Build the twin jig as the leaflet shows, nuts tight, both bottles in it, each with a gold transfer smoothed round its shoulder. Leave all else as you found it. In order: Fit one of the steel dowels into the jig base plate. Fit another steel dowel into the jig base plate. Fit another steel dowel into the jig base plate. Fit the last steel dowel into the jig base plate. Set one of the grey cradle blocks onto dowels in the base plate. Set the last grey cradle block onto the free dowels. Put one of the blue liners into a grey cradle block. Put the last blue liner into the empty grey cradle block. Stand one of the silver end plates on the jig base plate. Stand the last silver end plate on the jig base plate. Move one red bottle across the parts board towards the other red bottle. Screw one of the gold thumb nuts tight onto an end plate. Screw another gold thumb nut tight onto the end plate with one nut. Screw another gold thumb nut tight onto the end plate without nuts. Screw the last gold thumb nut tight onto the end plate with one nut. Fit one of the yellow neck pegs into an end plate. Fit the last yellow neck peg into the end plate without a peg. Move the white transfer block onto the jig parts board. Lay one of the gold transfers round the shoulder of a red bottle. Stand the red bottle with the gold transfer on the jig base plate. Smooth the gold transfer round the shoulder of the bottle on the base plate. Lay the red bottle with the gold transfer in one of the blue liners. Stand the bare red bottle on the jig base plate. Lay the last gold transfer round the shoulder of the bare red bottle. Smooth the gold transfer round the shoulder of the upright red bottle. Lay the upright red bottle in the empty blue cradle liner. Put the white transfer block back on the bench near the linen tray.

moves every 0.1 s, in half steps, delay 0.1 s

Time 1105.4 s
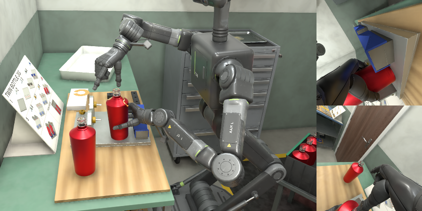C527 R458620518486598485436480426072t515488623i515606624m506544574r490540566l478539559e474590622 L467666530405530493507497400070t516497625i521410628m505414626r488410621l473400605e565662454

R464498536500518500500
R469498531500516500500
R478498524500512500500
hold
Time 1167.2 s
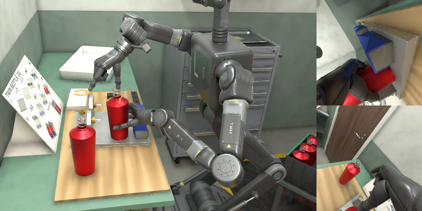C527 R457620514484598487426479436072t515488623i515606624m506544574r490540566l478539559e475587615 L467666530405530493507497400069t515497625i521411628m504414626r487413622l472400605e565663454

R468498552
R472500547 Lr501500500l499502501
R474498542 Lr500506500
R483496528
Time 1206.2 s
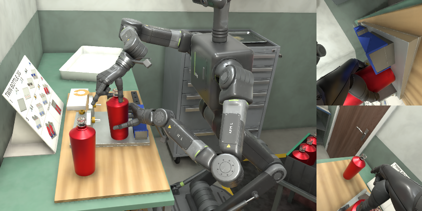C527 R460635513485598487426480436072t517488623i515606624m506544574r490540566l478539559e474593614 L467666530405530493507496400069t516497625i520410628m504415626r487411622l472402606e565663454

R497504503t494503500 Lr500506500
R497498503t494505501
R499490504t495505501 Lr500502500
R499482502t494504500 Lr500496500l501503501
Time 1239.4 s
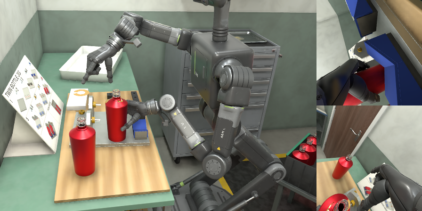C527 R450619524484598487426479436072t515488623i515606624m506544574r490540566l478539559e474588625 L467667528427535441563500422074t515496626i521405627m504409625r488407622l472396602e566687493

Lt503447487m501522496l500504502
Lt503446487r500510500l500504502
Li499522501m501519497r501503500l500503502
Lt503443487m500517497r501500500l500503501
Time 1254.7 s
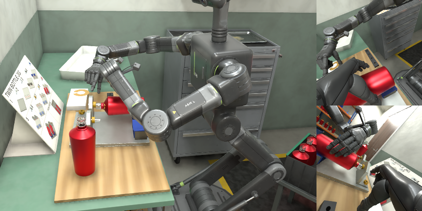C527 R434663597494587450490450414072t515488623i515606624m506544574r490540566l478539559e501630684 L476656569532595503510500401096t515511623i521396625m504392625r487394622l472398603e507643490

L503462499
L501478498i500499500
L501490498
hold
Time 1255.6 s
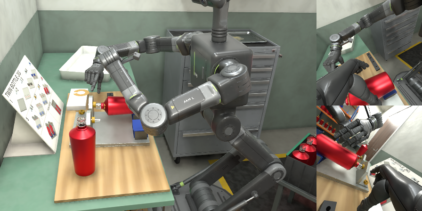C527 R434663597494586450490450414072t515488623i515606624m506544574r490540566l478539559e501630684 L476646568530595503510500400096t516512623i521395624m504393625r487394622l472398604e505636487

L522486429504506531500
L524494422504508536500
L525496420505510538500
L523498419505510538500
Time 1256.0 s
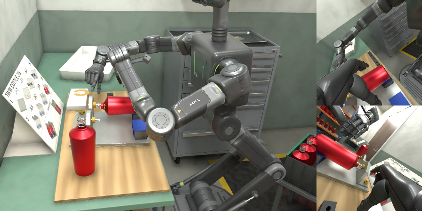C527 R434663597494587450490450414072t515488623i515606624m506544574r490540566l478539559e501630684 L480644553507600505504505400096t516512623i521395624m504393625r487394622l472398604e514639472

L522500421503508537500
L523500419503508537500
L524498417503508537500
L523500419505510538500
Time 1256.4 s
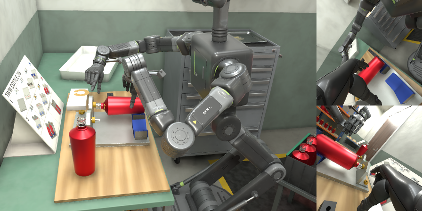C527 R434663597494586450490450414072t515488623i515606624m506544574r490540566l478539559e501630684 L483644537479597509496508400096t516512623i521395624m504393625r487394622l472398604e530642457

L515506418505510538500
L503512416503508537500
L486522414503508537500
L474530414503510537500
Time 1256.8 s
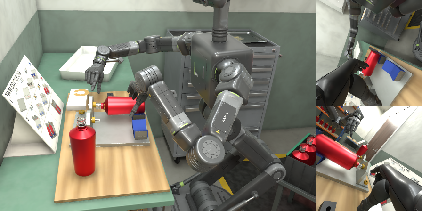C527 R434663597494587450490450414072t515488623i515606624m506544574r490540566l478539559e501630684 L484645519453587514487509401096t516512623i521395624m504393625r487394622l472398604e552645446

L466534413503510537500
L460534411505508538500
L459536413505508538500
L461536414503508539500
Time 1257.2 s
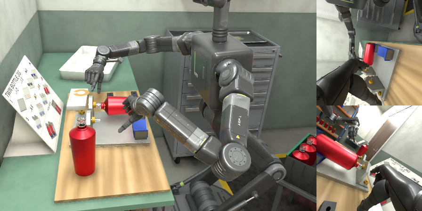C527 R434663597494587450490450414072t515488623i515606624m506544574r490540566l478539559e501630684 L475652501433571521478508403096t516512623i521395624m504393625r487394622l472398604e567649444

L462536412502508541500
L459536413503508539500
L461536415503508537500
L462534422502508535500
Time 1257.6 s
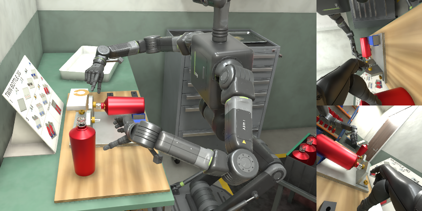C527 R434663597494587450490450414072t515488623i515606624m506544574r490540566l478539559e501630684 L466659483417549527471504404096t516512623i521395624m504393625r487394622l472398604e569656449

L465526449501506526500
L470516478499502515500
R502498501 L481508495498500506500
L492502499499500502500
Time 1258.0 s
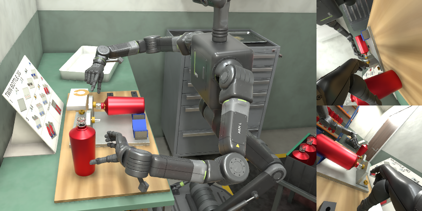C527 R434663596494587450490450414072t515488623i515606624m506544574r490540566l478539559e501630684 L459664473411534531467500406096t516512623i521395624m504393625r487394622l472398604e564660452

L498498499
hold
hold
hold
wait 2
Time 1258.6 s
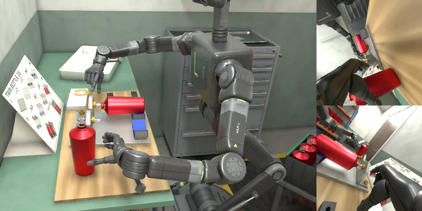C527 R434663596494587450490450414072t515488623i515606624m506544574r490540566l478539559e501630684 L458664473411534531467500406096t516512623i521395624m504393625r487394622l472398604e563660453

hold
hold
L501498503
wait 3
L487502506
L471508511
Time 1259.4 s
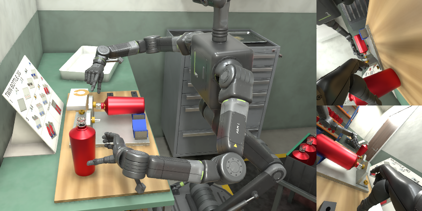C527 R434663596494587450490450414072t515488623i515606624m506544574r490540566l478539559e501630684 L458664473411534531467500406096t516512623i521395624m504393625r487394622l472398604e562660453

L463512514
L463512514
L465510513
L472508511
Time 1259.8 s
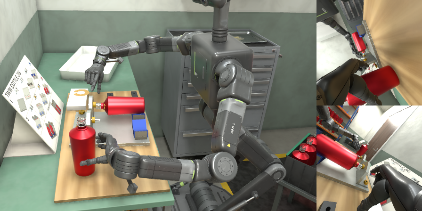C527 R434663596494587450490450414072t515488623i515606624m506544574r490540566l478539559e501630684 L450667476411534531467500406096t516512623i521395624m504393625r487394622l472398604e554661456

L475508510
L476508508
L476508508
L478506509
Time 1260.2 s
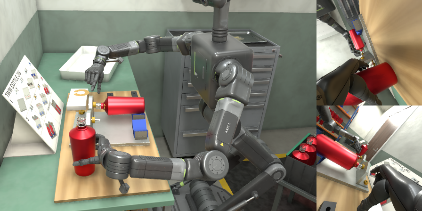C527 R434663596494587450490450414072t515488623i515606624m506544574r490540566l478539559e501630684 L444669478411534531467500406096t516512623i521395624m504393625r487394622l472398603e549661459

L487504506l499497498
hold
hold
Ll499496498
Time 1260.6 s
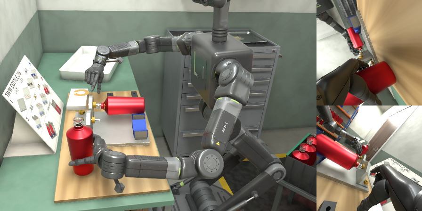C527 R434663597494587450490450414072t515488623i515606624m506544574r490540566l478539559e501630684 L441670479411534531467500406096t515512623i521395624m504393625r487394622l472397603e547661460

Li500501500m500501500l499499499
L500498500t500496501i500505501m500506500r500505500l500501500
Li500505500l500501500
Lt499495501m500506500r500504500
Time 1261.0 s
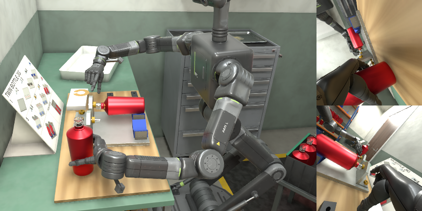C527 R434663596494587450490450414072t515488623i515606624m506544574r490540566l478539559e501630684 L441670479411534531467500406095t516510624i520402626m504397625r487397622l472399604e547661460

L503500499500500500500t499493500m500506500r500504500
Li501496498m500506500r500504500
Lt500495500m500506500r500504500
Lt500500501m500505500r500504500
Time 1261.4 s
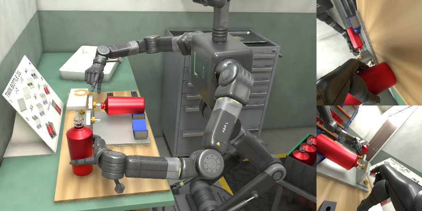C527 R434663597494587450490450414072t515488623i515606624m506544574r490540566l478539559e501630684 L441671479411534531467500406083t515503624i521405627m504405625r487402622l473399604e547662460

Li500491497m500505500r500505500
Lm500505500r500505500
Lt500501500m500505500r500505500
Lm500505500r500505500
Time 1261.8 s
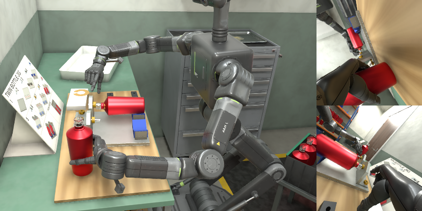C527 R434663596494587450490450414072t515488623i515606624m506544574r490540566l478539559e501630684 L441671479411534531467500406084t515505625i521401626m504411625r488408622l473399604e547661460

Lt500501500m500505501r500505500
L500496500t501488502i500502501m500502500r500499500l499502501
Lt502463501i500514503m500507499l499503502
Lt503442493i499526503m500514497l500504502
Lt503443490i499526501m500517496l500504502
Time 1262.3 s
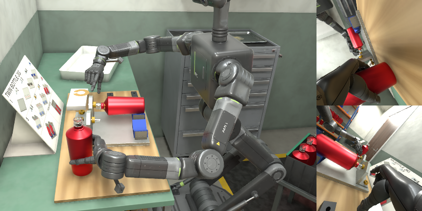C527 R434663596494587450490450414072t515488623i515606624m506544574r490540566l478539559e501630684 L441670479411534531467499406075t516499626i521407628m504412625r488410622l472400605e547661459

L503498503m501520496l500504502
Lt502446489r500501500
Li500519500
hold
Rt500502501i500499500
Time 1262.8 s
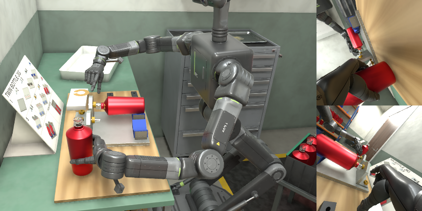C527 R434663596494587450490450414072t515488623i515606624m506544574r490540566l478539559e501630684 L441670479411534531467499406071t516497626i521410628m504412625r488410622l472401605e547661459

R501498503501506498500t500508502i500494502 L504486501e501494492
R501496509503514499500t500513501i500489502 L504466501e500488487
R502496513503522497500t500512500i500485501 L508438501t499447490i500520501l501504502e502482482
R502494518506530496500t500510500i500488500 L518412502t495448490i499522501m500522496l501504502
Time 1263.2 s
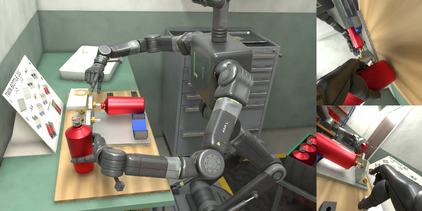C527 R434663598491587452481452415053t515501625i515594626m506544574r490540566l478539559e503628686 L442665479411534531467500406071t520496626i521409628m504411625r488410622l472402606e548659457

R503496522506536496500t500510500i500490500e526466529 L528396504
R500494523506540496500t500513500i500489500 L534390506t493448489i500523501l501503501
R500496523506540494500t500512500i500489500 L533392514501500496500
R499498521506538494500t500510500i500489500 L532396529505502491500
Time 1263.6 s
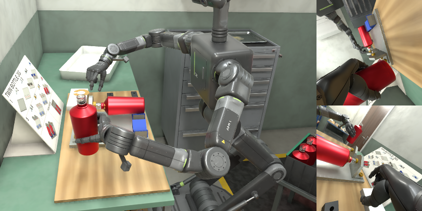C527 R433663603482590461456457421032t515514625i515579626m506544574r490540566l478539559e509621692 L448644481412535531467501406071t518496626i521408628m504411625r488410622l473404606e550654452

R499496521506538494500t500509500i500488500 L527408548510506484500t494448489m501522496l501505502
R499496521506538494500t500509500i500487500 L520426569513508475500
R499496521505538493500t500509500i500494500 L514446579515508469500
R498496523505540493500i500497500 L510458583516510468500t493447489l500499500e458478510
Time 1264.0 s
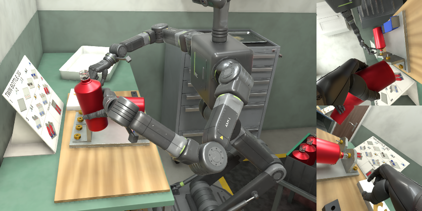C527 R433663607477593471435463434015t515525625i515566626m506544574r490540566l478539559e512616695 L452629494420546538464514408071t518497626i521409628m504411625r488410622l474404606e544648451

R498496523506540494500t501516495i502481494m500500499r500500499l501500499 L510464584516510468500
R498494523508540496500t500502500i500497500m499500500r499500500l501500500 L509464582515510469500
R498496523506540496500t501511497i502490497r500500499 L509466582516510468500t494447489r500508500
R496496522506540494500t503526489i505478488m500500497r500500498l500501498 L509466582518508468500
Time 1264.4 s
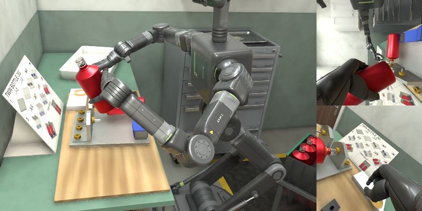C527 R432662613474595482417468454001t515534623i516557624m506544574r490540566l479539559e512616695 L454623512436559550463534413071t515497626i521409628m504411625r488410622l473401605e534644455

R496496522506540496500t500502499i500499499m501500500r500501500l500500501 L509466582518508468500r500506500l501502501
R497496520505540498500t499490503i498512504m500500501r500500501l500500501 L509468582516510468500m501521496r500502500
R498504523502534507500t499489503i498512504m500500502 L509466582516510468500e456488533
R499514527499524521500 L509466582517508470500e460490534
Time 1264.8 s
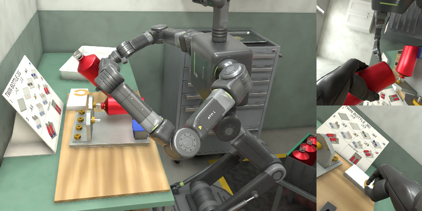C527 R430663618470595492407469478004t515533624i516560625m506544574r490540566l479539559e511618694 L456617531455566561469552421071t515497626i521409628m504412626r487411622l474400604e524643462

R501522528497514531500t500497501 L509468582517508470500i500521501r500505500e461492537
R503524527495508537500 L508468584516510468500
R502526524495504538500 L507468581516510468500
R500526523494504540500t500501500 L507468579518508468500r501504500l500503502
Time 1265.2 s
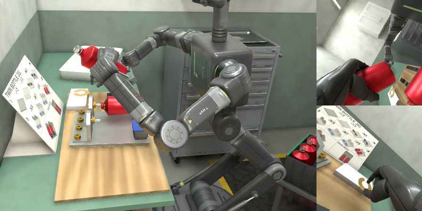C527 R429668624448585493416447486009t515530625i515563626m506544574r490540566l479539559e516621696 L458611549476566571478568430072t514497626i521409628m504412626r487411622l474400604e516641471

R499526521494504540500 L509470580515508469500
R499524519495504538500 L507470579515508469500
R497522514495502530500 L507470579517508470500r500504500l499501501
R490518505497500520500 L507470579517508470500e475498552
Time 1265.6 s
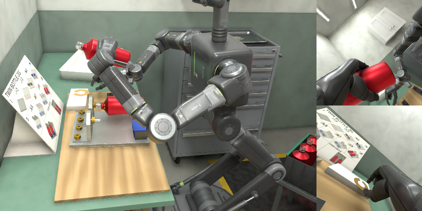C527 R428673628428568491432427491008t515531625i515563626m506544574r490540566l479539559e518627696 L459606567496560580492579440072t513498626i521409628m504412626r488411622l473400605e509641482

R489512500498500510500 L510470578515510469500e477496551
R494506498501500504500 L509472576515508469500t498446489l500504502e478498554
L507478562513506475500e485502548
R501498498 L506482543510504484500e490502535
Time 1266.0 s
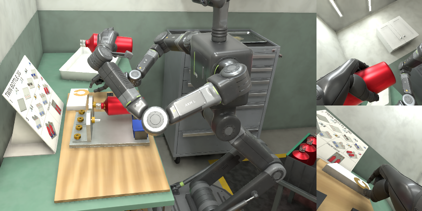C527 R426675628424565490436424491008t515531625i515563626m506544574r490540566l479539559e517630695 L461600584513550585507586449072t513498625i521410628m504412626r488411622l473400605e505641493

L506486524505502491500
L505492510503502497500
hold
L503496497500500500500t499445489i499520500m501520496r500502500
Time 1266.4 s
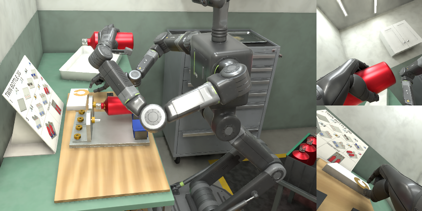C527 R426675628424565490436424491008t515531625i515563626m506544574r490540566l479539559e517630695 L461599587517547587510587451072t513498625i521410628m504412626r488411622l473400605e504642496

L503494497
hold
hold
Lr500503500
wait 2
R504496499 L504496495
hold
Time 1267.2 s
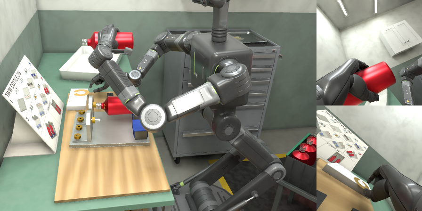C527 R426675628424565491436424491008t515531625i515563626m506544574r490540566l479539559e517630695 L461599587517547587510587451071t513498625i521411628m504412626r487411622l472400605e504642496

Lt500446490
R503496499 L503494497
hold
R501498498e494496498
R491508497499500502500
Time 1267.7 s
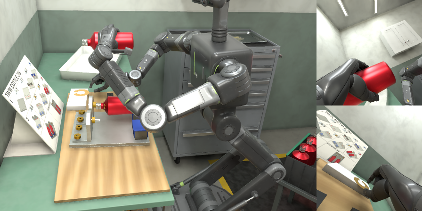C527 R426675628424565490436424491008t515531625i515563626m506544574r490540566l479539559e517629695 L462599587517547587510587451071t514498626i521411628m504412626r487411622l472401605e504642496

R481516495
R481518495
R482512498
R486506497
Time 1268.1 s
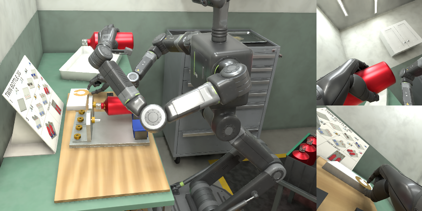C527 R422679628424564490436423492008t515531625i515563626m506544574r490540566l479539559e514632693 L461599587517547587510586451071t514498626i521411628m504412626r487411622l472401605e504642496

R489502496
R494498498
hold
hold
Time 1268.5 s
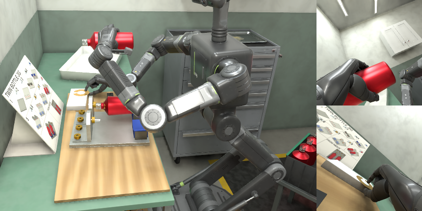C527 R419680628424564490436423492008t515531625i515563626m506544574r490540566l479539559e513633692 L462599587517547587510587451071t514498626i521411628m504412626r487411622l472401605e504642496

Rt500504500i500497500
Rt500506500i500495500 Lt501446490
hold
Rt500502499
Rt500501499i500498499m500500499r500500499l500500499
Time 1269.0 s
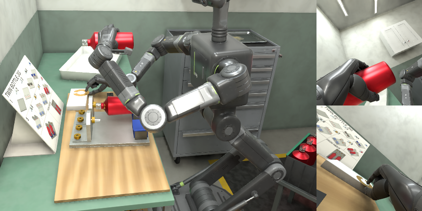C527 R419680628424564490436423492000t515536624i516557625m506544574r490540566l479539559e513633692 L462599587517547587510587451071t515498626i521411628m504412626r487411622l472401605e504642496

Rt500502500i500497500m500499500r500501500l501500500
Rt500501500i500499500m500500499r500500499
Rm500500499l500500499
Rt500501500i500499500m500500501r500500501l500500501
Ri500498500m500500501r499500500l499500500
Rm500500499r500500499l501500500
Ri500500499m499500500r500500501l501500500
Ri500501500m500500501r500500501
Rm500500501l500500501
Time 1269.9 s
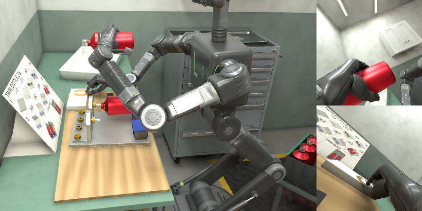C527 R419680628424564490436423492000t515538624i516555625m506543574r490540566l479539559e513633692 L462599587517547587510587451071t515498626i521411628m504412626r487411622l472401605e504642496

R503498499
hold
R501494498
R501488498
R499482497
R499480497
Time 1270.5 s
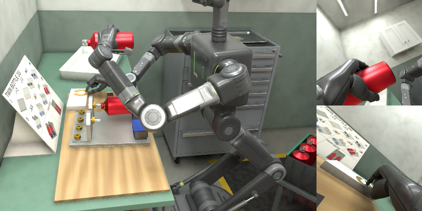C527 R419678628424564490436423492000t515538624i516556626m506544574r490540566l479539560e513633692 L462599587517547587510587451071t515498626i521411628m504412626r487411622l472401605e504642496

R497480497
R496480499
R496480499
R496482499
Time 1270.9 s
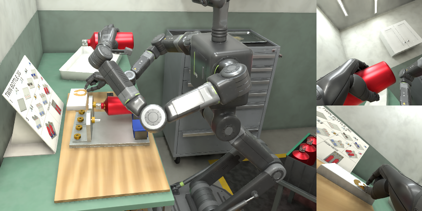C527 R418675627424564490436423492000t515538624i516556626m506544574r490540566l479539560e513631692 L462599587517547587510587451071t515498626i521411628m504412626r487411622l472401605e504642496

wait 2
Lt499446489r501502500l501502501
hold
R503496499t500497500i500503500
R501494498499500496500 Lr500503500
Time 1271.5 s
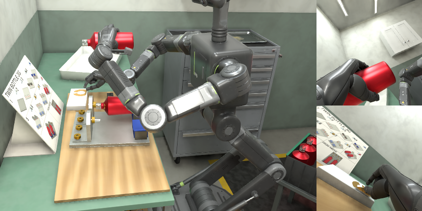C527 R417674627424564490436423492000t515538624i516556626m506544574r490540566l479539560e513631692 L462599587517547587510587451071t515498626i521411628m504412626r488411622l473401605e504642496

R499496497501500492500
R501500498502500490500
R504506499502500488500
R504508499500500487500
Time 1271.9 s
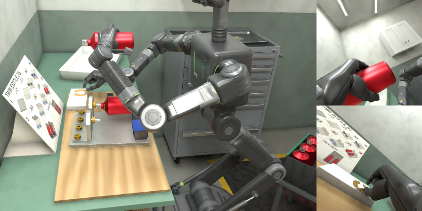C527 R417675628429570491431428491001t515535624i516558626m506544574r490540566l479539560e513630693 L462599587517547587510587451071t515498626i521411628m504412626r488411622l473401605e504642496

R503508497500500487500
R503506499502500488500
R503506497502500490500
hold
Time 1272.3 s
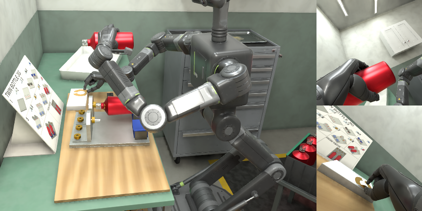C527 R418677627435576491425434491001t515535624i516558626m506544574r490540566l479539560e513629693 L462599587517547587510587451071t515498626i521411628m504412626r488411622l473401605e504642496

R503500499501500498500
hold
hold
R503498499
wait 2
Ri500499500
